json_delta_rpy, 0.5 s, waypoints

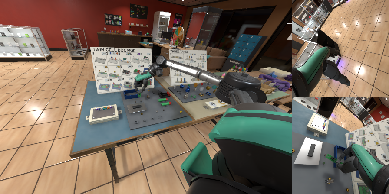R 539 -390 63, 3 4 -100, 68 73 5, 1, tips 15 35 124, 16 58 125, 6 45 63, -10 43 57, -22 42 52. L 477 359 298, 0 0 -100, -85 -53 0, 96, tips 15 12 123, 21 -106 124, 4 -106 125, -13 -107 122, -28 -104 102. Base. Head -40 30. Camera 130 -59 400, 59 -56 -59, -64 -76 9

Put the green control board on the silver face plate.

{"right": {"position": {"x": 0.3, "y": 78.1, "z": 10.0}, "rotation": {"roll": 0.4, "pitch": 0.2, "yaw": 37.1}, "grip": 0.00, "thumb": {"thumb_x": 1.9, "thumb_y": 10.7, "thumb_z": -4.1}, "index": {"index_x": 1.6, "index_y": -10.5, "index_z": -3.8}, "middle": {"middle_x": -0.1, "middle_y": 0.0, "middle_z": -0.2}, "ring": {"ring_x": -0.1, "ring_y": 0.1, "ring_z": -0.1}, "little": {"little_x": 0.5, "little_y": -0.4, "little_z": 0.6}}, "left": {"position": {"x": -0.2, "y": 0.8, "z": -0.3}}, "base": {"forward": -0.2, "left": 0.0, "turn_left": 0.0}}
